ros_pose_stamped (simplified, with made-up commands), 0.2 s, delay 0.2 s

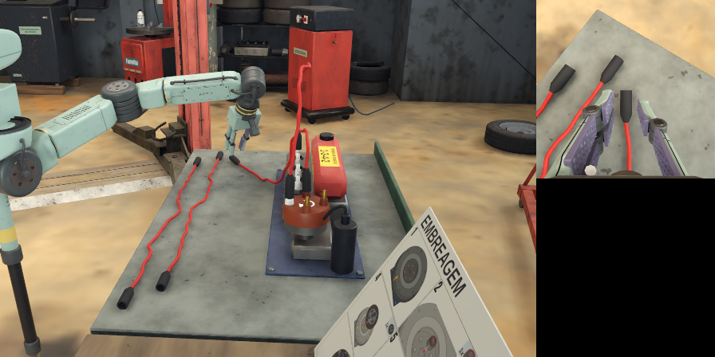R 690 462 62, -25 39 -89, 84 54 0, 31. Base. Camera 869 -1044 573, -5 92 -38, 100 6 1
pose: {position: {x: 0.6897, y: 0.4618, z: 0.0620}, orientation: {x: -0.464, y: -0.853, z: -0.114, w: 0.210}}
gripper: {position: 0.0307}
base: {forward: 0.0000, left: 0.0000, turn_left: 0.000}

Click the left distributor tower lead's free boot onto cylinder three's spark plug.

pose: {position: {x: 0.6907, y: 0.4611, z: 0.0322}, orientation: {x: -0.465, y: -0.853, z: -0.114, w: 0.210}}
gripper: {position: 0.0305}
